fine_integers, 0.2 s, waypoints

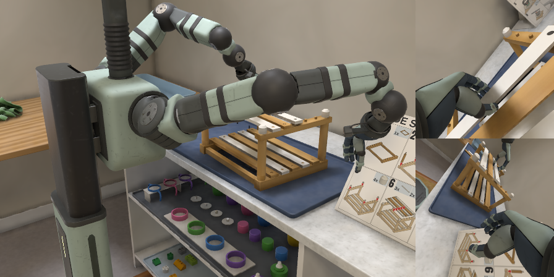R 468 -453 174, -1 1 -100, 43 90 1, 42, tips 13 12 105, 18 66 105, 3 66 105, -11 67 102. L 517 -31 202, 1 -5 -100, -100 1 -1, 25, tips 13 -19 105, 18 -56 106, 4 -57 105, -11 -57 102. Base. Camera -333 -1079 634, 48 79 -38, 85 -53 -2
46825,-45288,17441,-6895,-30578,-119,4153,1313,1220,10465,1772,6638,10526,333,6628,10531,-1078,6675,10237,51662,-3134,20189,21848,-22175,686,2527,1256,-1884,10456,1833,-5639,10582,383,-5703,10524,-1068,-5707,10164,0,0,0

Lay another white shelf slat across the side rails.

46813,-45288,17444,-6896,-30579,-96,4194,1307,1223,10469,1769,6651,10525,337,6609,10463,-1075,6693,10239,51651,-3138,19879,21846,-22179,678,1065,1320,-3476,10057,1738,-4639,10268,309,-5320,10416,-1085,-5449,10139,1,2,2
